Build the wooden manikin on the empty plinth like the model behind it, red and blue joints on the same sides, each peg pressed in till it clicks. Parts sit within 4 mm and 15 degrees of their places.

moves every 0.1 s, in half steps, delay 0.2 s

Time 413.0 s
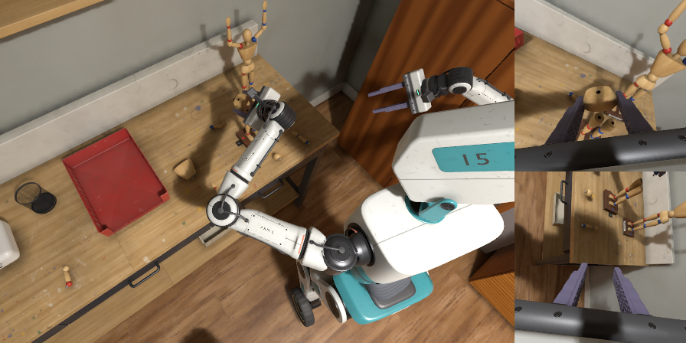C562 R608706428436571529464439571050e717693395 L493702425453556568561465571060e484690322

L529526522478526543500
L520532514489514523500
L509532505
L501520501500502500500
hold
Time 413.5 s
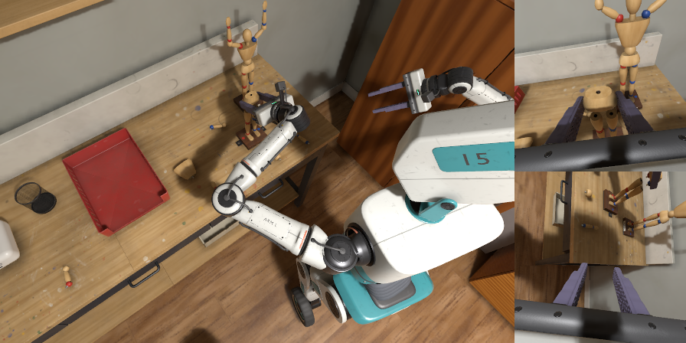C562 R608706428436571529464439571050e717692395 L499707430449550570581500559060e486690326

hold
L501506499500498500500
L501510499
L501510499
L500508500
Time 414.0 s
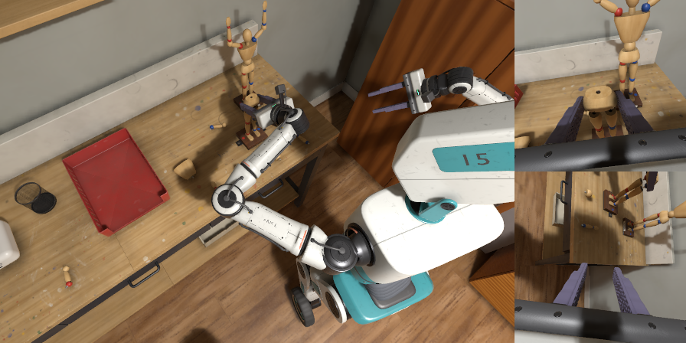C562 R608706428436571529464439571050e717693395 L499709429449550570581500559060e486691326

L499510499
L499510499
L500506500
hold
hold
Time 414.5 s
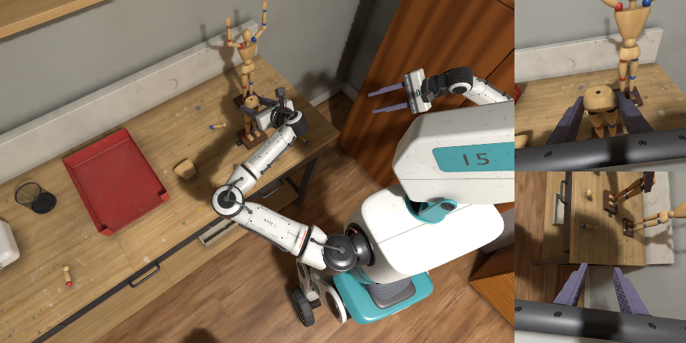C562 R608706428436571529464439571050e717693395 L499712429449550570581500559060e486692326

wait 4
L501498499
hold
hold
L501510499
L501520499
L500526500
L500532500
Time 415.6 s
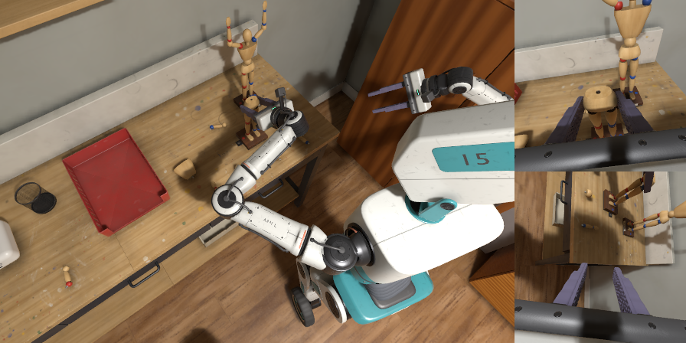C562 R608706428436571529464439571050e717692395 L499712429449549570581500559060e486692326

L501532499
L501530499
L501520499
L501508499e501490501
L501500499e501486501
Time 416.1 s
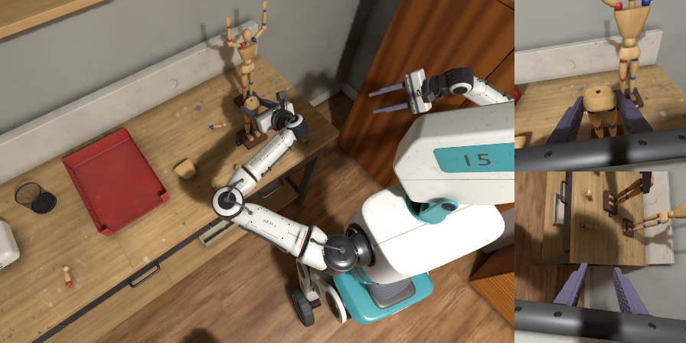C562 R608706427435571529465439571050e717693395 L499712429448547571581500559060e486693326

L501494499
L501492499
hold
hold
L501496499501500501516
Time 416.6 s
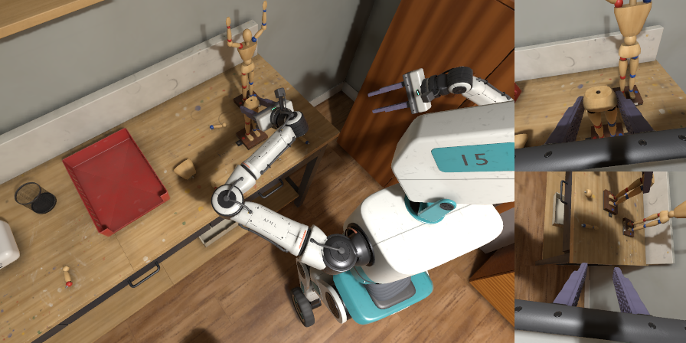C562 R608706428436571529464439571050e717693395 L499713429449551570581500559060e486691326

L501498499
hold
hold
hold
hold
hold
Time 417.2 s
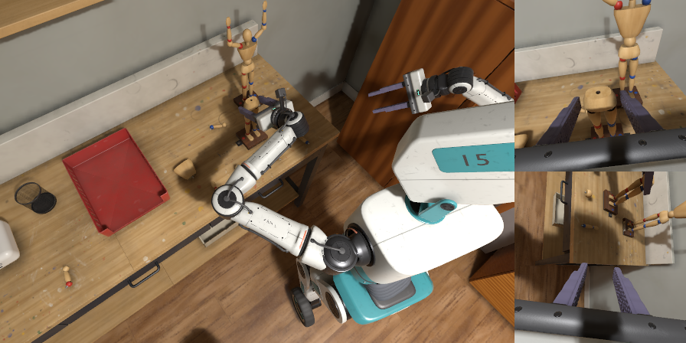C562 R608706428436571529464439571050e717693395 L500712429449550570581500559076e486691326

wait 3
L499502501
hold
L500502500
hold
hold
L511492486499500499500
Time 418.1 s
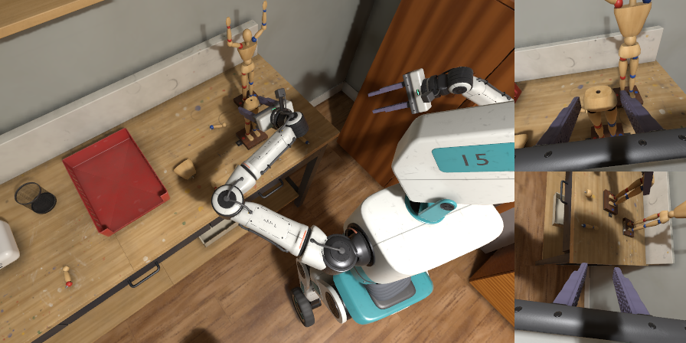C562 R608706428436571529464439571050e717693395 L499713429449550570581500559076e486691326

L525488468494500497500
L540500452481498485500
L552524442467498474500
L555544442457500467500
L552556448452498463490
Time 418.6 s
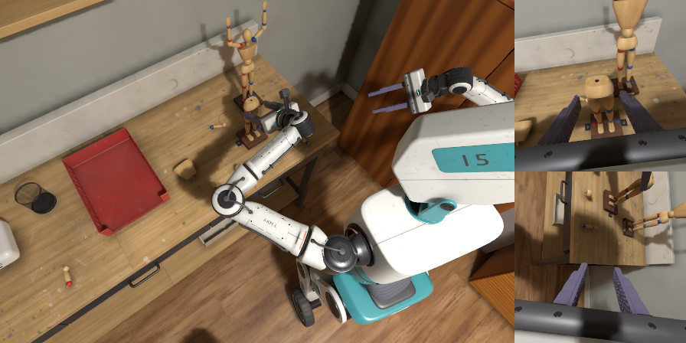C562 R608706428436571529464439571050e717693395 L507714420454564562580499560076e487689327

L548564455451498462500
L546568458450498463480
L543574461450498463500e513512524
L540580464454498464500e512508520
L532580469462498470500e510516518
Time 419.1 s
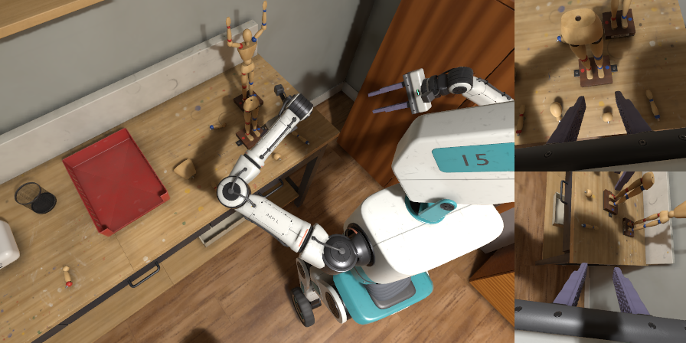C562 R608706428436571529465439571050e717693395 L520731407482596523579500561056e490690334

L525576477471498478500e509530514
L517560485484500488500e503526508
L508540494
L503518497
L501506499500500500500
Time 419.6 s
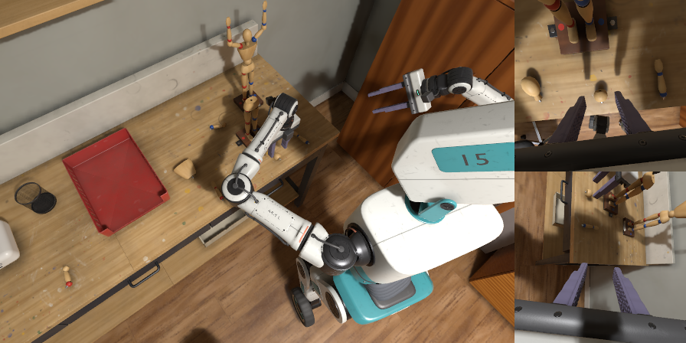C562 R608707428436571529465439571050e717693395 L526749402499600501579500562056e492696336

hold
hold
L499518501499498499500
L499536501
L499542501499498499500
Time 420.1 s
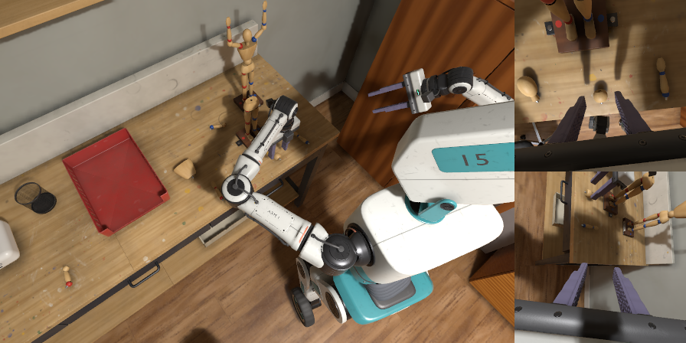C562 R608706427436571529465439571050e717693395 L527751401499600500578500562056e492697336

L499538501499498499460
L500528500500500500460
L500516500500500500460
L500506500
L500502500
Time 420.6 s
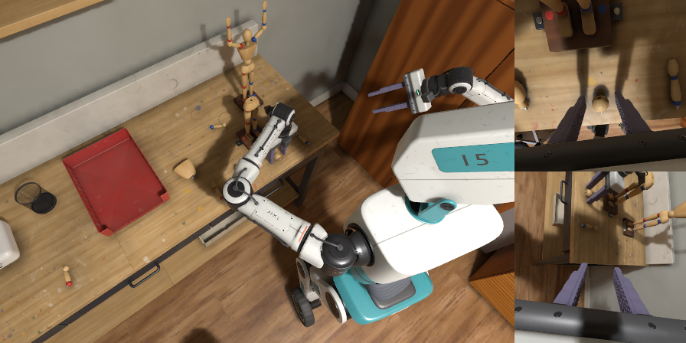C562 R608706428436571529464439571050e717693395 L526760402500600499578500563056e492701336

L500500500500500500460
L500500500500500500490
L500500500500500500490
L500500500500500500490
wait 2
L499482501
L496460504501500501500
L488432513509502505500
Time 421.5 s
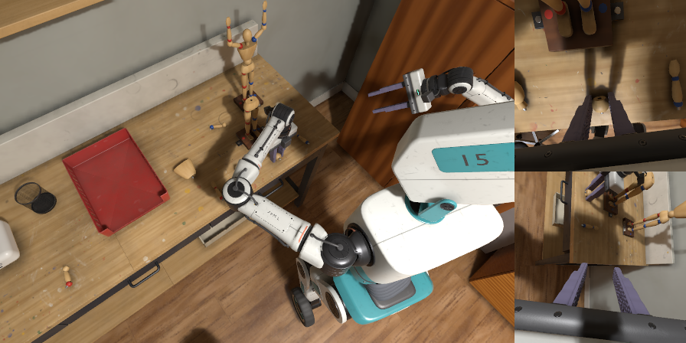C562 R608706428436571529464439571050e717693395 L526760402500600499577500563030e492700336

L479410522514502511500
L472404526526500519500e496448493
L471410530535500527500
L470418532540502533500
L470424532543502533500
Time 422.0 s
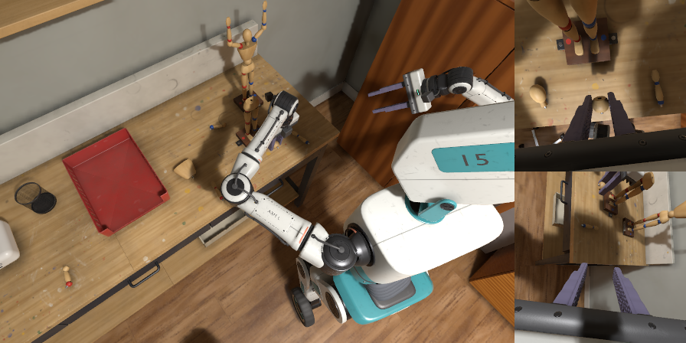C562 R608707428436571529465439571050e717693395 L521738407489598515578499563030e491690334

L468428531545502534500
L468430531546500536500
L471434530546500536500
L471436530546502536500
L470438532545502537500
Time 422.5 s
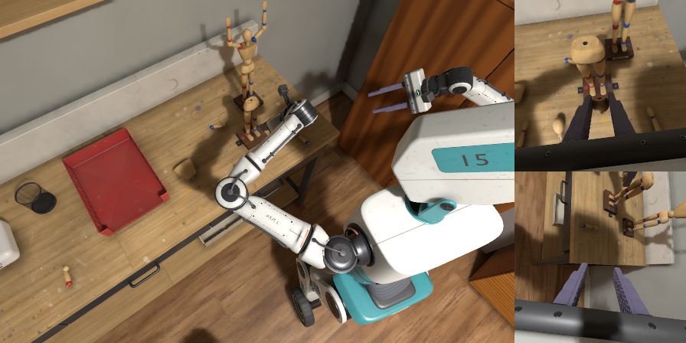C562 R608706428435571529464439571050e717693395 L513718415460575553579499561030e488685328

L470438532546500538500
L470440532548500537500
L467442532548500537500
L467450532542500534500
L471462530536502529500
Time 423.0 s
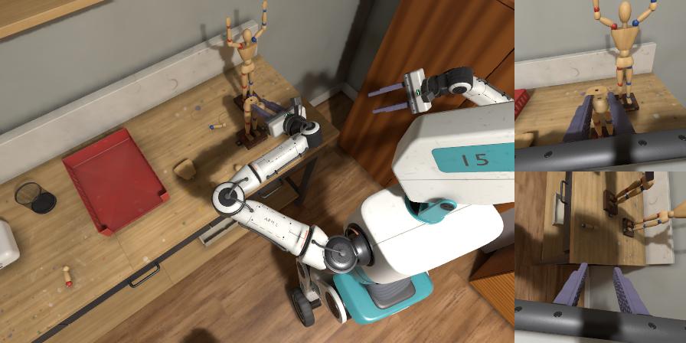C562 R608706428436571529464439571050e717693395 L505701424442528577580499560030e486688324

L478486523522502518500
L488508513
L493512504
hold
hold
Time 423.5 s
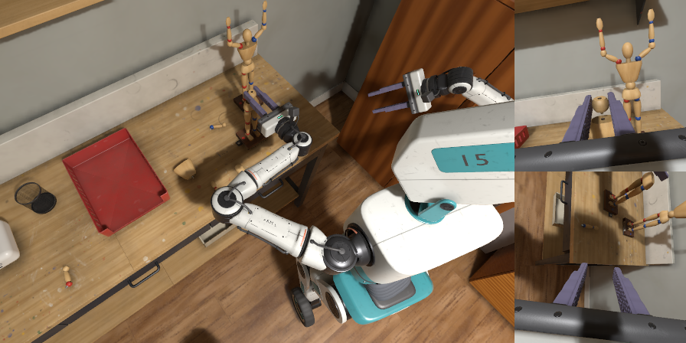C562 R608706428436571529464439571050e717693395 L499696430440501580580501560030e485692324

hold
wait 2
L500498500
hold
L501498501
Le501490501
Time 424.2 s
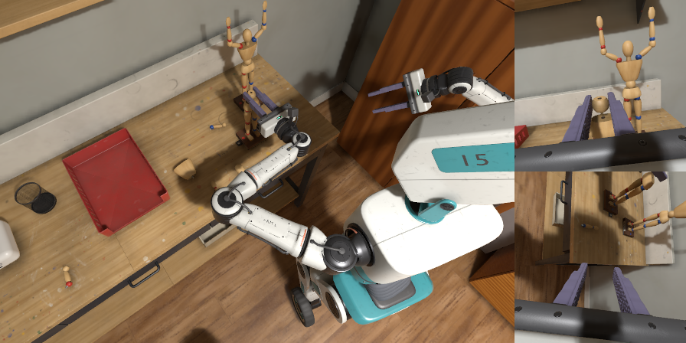C562 R608706428436571529464439571050e717693395 L499696430440502580580501560030e485692324

Re501496499
hold
hold
L499508499
L497512500
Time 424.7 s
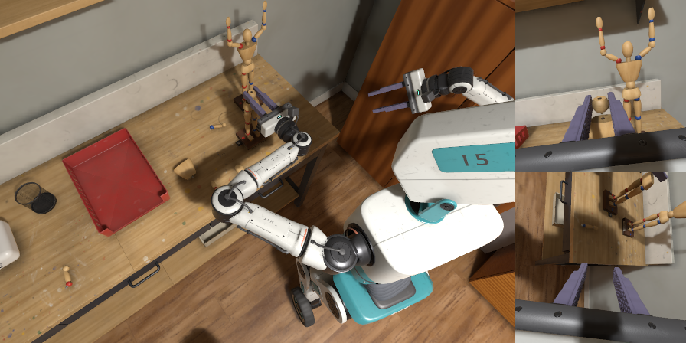C562 R608706427436571529464439571050e717692395 L499696430440502580580501560030e485691324

L500512500
L500510500
L500508500
L500508500
hold
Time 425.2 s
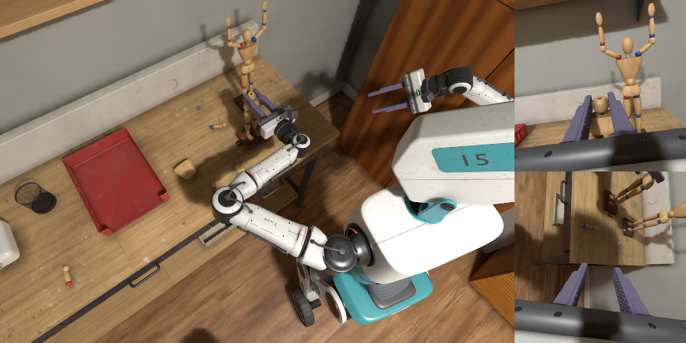C562 R608706428436571529464439571050e717692395 L499699430440501580580501560030e485692324

L500502500
hold
hold
L500512500
L500522500
L500526500
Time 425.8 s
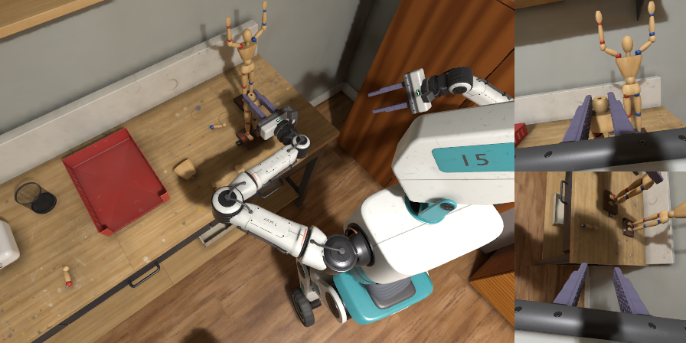C562 R608706428436571529465439571050e717692395 L499701430440501580580501560030e485693324

L499532501499500499500
L499534501
hold
L499522501
L499510501
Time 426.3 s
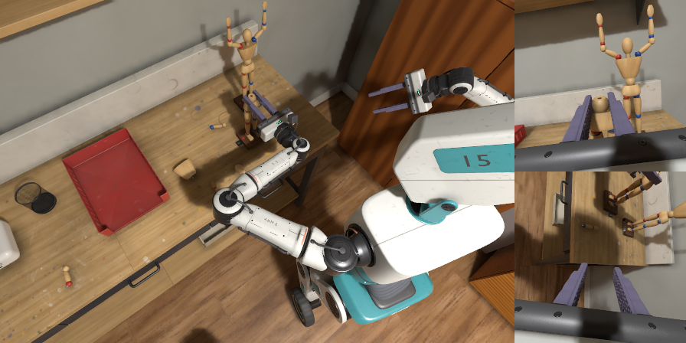C562 R608706427435571529465439571050e717692395 L499701430440497580580500560030e485694324

L497502500
L499496499
L499494499
hold
hold
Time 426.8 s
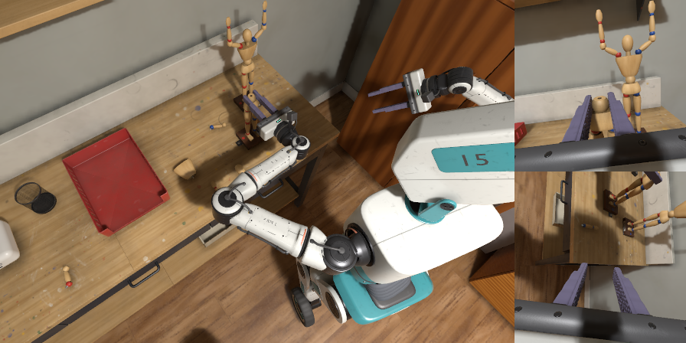C562 R608706428436571529464439571050e717692395 L499701430440501580580500560030e485693324

L500496500501500501515
L500500500
L500500500499500501500
hold
hold
hold
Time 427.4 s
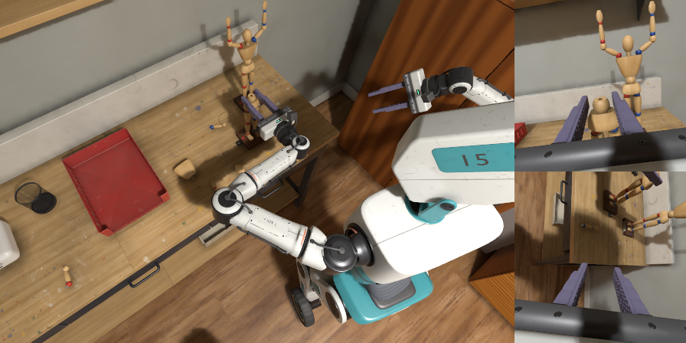C562 R608706428436571529464439571050e717692395 L498701430440501580580500560045e485693324

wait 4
L500502500
hold
hold
hold
L509496484
L517490461
L514480430494498494500
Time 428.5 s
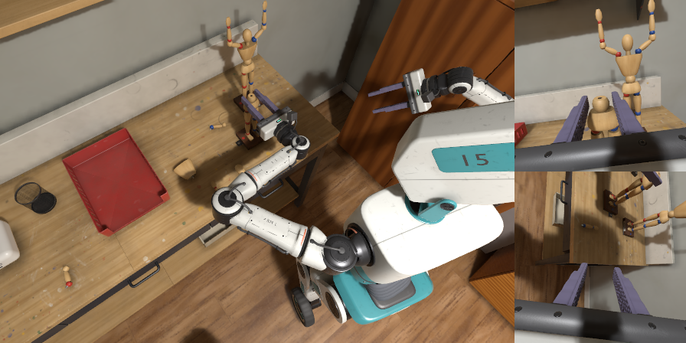C562 R608706428436571529464439571050e717692395 L498701430440501580580500560045e485693324

L500472407487498488500
L473470403477498481500
L448472407471496475515
L435486408468496473500
L435506408468496473530
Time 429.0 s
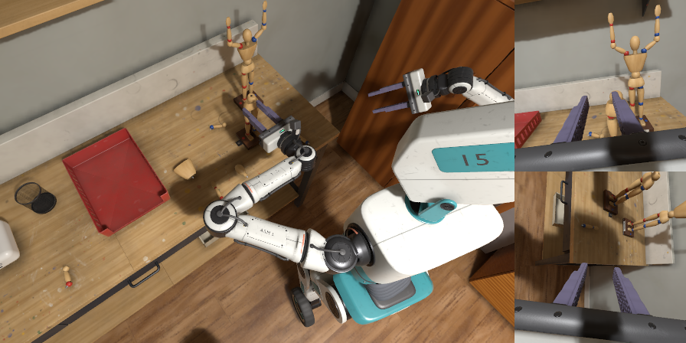C562 R608706428435571529465439571050e717692395 L497695409440518578579499561045e479688304

L435528411468496473500
L434546421468496473529
L428560437468496473500
L421568455468496473515
L414576474468496475500
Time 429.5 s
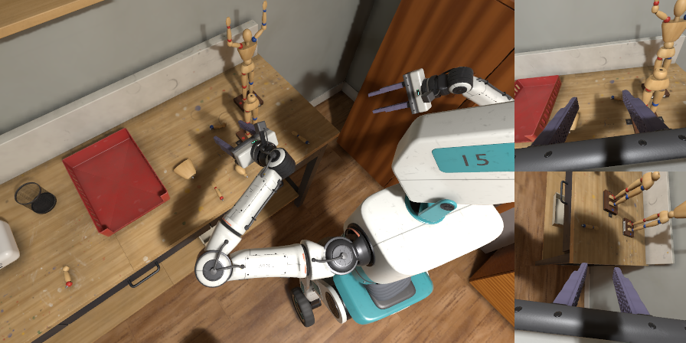C562 R608706427435571529465439571050e717692395 L479701385447554566577498564091e479690278

L415580488470496477500
L414584498473494479500
L417588506478496482500
L420594515481496485500e497498535
L426594520484496488500
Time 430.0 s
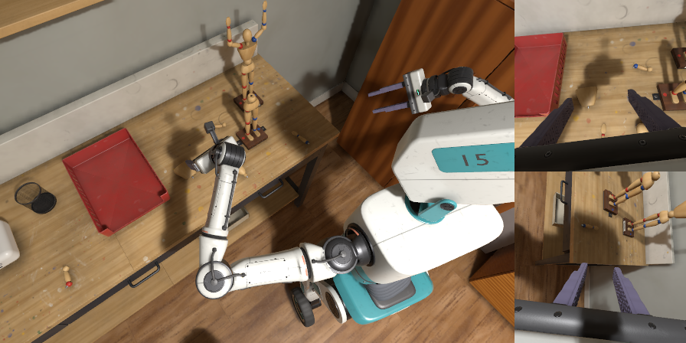C562 R608706428436571529465439571050e717692395 L455722381461580545574499567106e479692280

L436586524490498493500
L450580524494500497500
L467558518
L483536512
L494516506
